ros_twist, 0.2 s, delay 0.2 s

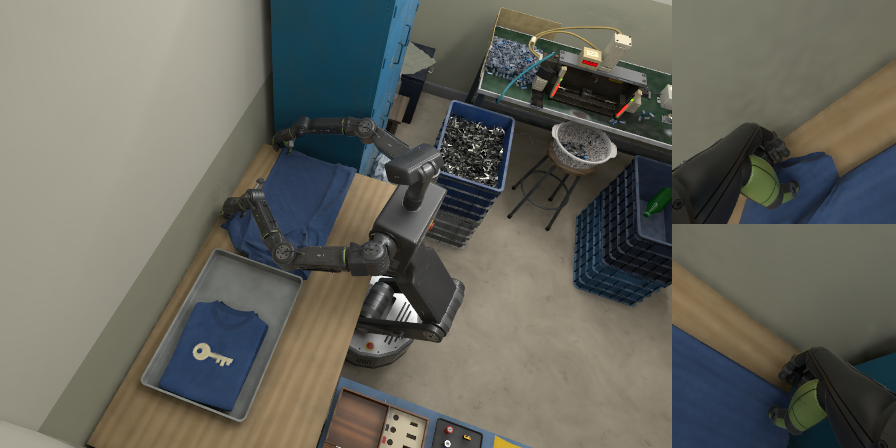R 718 -226 821, -3 -1 -100, 99 15 -3, 40, tips 15 19 124, 21 74 125, 4 75 125, -13 75 122, -27 77 110. L 681 186 826, 0 0 -100, -98 -21 0, 36, tips 15 -21 124, 21 -72 125, 4 -73 125, -13 -73 122, -28 -74 109. Base. Camera -101 983 2490, 20 -50 -84, -86 -50 9

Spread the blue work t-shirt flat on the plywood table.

right_twist: {linear: {x: 0.000, y: -0.002, z: -0.012}, angular: {x: 0.00, y: 0.00, z: 0.00}}
right_gripper: {position: 0.040}
right_thumb: {thumb_x: 0.000, thumb_y: 0.000, thumb_z: 0.000}
right_index: {index_x: 0.000, index_y: 0.000, index_z: 0.000}
right_middle: {middle_x: 0.000, middle_y: 0.000, middle_z: 0.000}
right_ring: {ring_x: 0.000, ring_y: 0.000, ring_z: 0.000}
right_little: {little_x: 0.000, little_y: 0.000, little_z: 0.000}
left_twist: {linear: {x: 0.003, y: 0.003, z: -0.013}, angular: {x: 0.00, y: 0.00, z: 0.00}}
left_gripper: {position: 0.036}
left_thumb: {thumb_x: 0.000, thumb_y: 0.000, thumb_z: 0.000}
left_index: {index_x: 0.000, index_y: 0.000, index_z: 0.000}
left_middle: {middle_x: 0.000, middle_y: 0.000, middle_z: 0.000}
left_ring: {ring_x: 0.000, ring_y: 0.000, ring_z: 0.000}
left_little: {little_x: 0.000, little_y: 0.000, little_z: 0.000}
cmd_vel: {linear: {x: 0.000, y: 0.000}, angular: {z: 0.00}}
